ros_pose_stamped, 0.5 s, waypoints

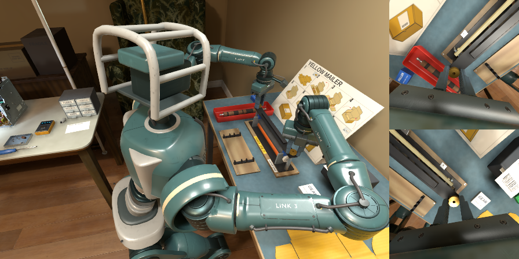R 458 -116 123, 6 6 -100, 69 -72 0, 25. L 521 182 123, 1 -1 -100, -94 -34 -1, 24. Base. Camera -46 -460 679, 26 71 -66, 93 -37 -3
right_pose: {position: {x: 0.4584, y: -0.1157, z: 0.1231}, orientation: {x: -0.928, y: -0.371, z: -0.039, w: 0.015}}
right_gripper: {position: 0.0246}
left_pose: {position: {x: 0.5213, y: 0.1818, z: 0.1231}, orientation: {x: 0.817, y: -0.576, z: 0.005, w: 0.001}}
left_gripper: {position: 0.0245}
base: {forward: 0.0000, left: 0.0000, turn_left: 0.000}

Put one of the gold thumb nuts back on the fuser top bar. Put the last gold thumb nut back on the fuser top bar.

right_pose: {position: {x: 0.4581, y: -0.1159, z: 0.1216}, orientation: {x: -0.999, y: -0.007, z: -0.034, w: 0.028}}
right_gripper: {position: 0.0201}
left_pose: {position: {x: 0.5212, y: 0.1817, z: 0.1211}, orientation: {x: 0.555, y: -0.832, z: 0.002, w: 0.000}}
left_gripper: {position: 0.0196}
base: {forward: 0.0001, left: 0.0000, turn_left: 0.000}
